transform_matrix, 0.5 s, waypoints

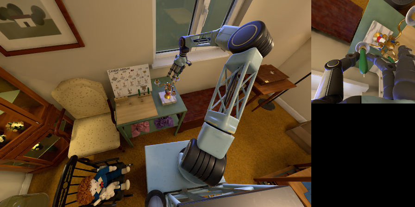R 812 -123 1067, -2 5 -100, -52 85 5, 14, tips 0 -20 175, 30 105 172, 0 17 177, -30 102 174. Base. Head -7 54. Camera 12 194 1741, 58 -7 -81, -13 -99 0
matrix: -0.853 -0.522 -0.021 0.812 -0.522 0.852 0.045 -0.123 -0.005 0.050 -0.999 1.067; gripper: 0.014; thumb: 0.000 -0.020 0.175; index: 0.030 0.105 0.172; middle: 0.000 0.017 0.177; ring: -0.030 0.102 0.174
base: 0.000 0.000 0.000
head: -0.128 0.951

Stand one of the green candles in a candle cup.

matrix: -0.853 -0.522 -0.022 0.812 -0.522 0.852 0.045 -0.123 -0.005 0.050 -0.999 1.067; gripper: 0.020; thumb: 0.000 -0.024 0.175; index: 0.030 0.108 0.170; middle: 0.000 0.022 0.177; ring: -0.030 0.102 0.173
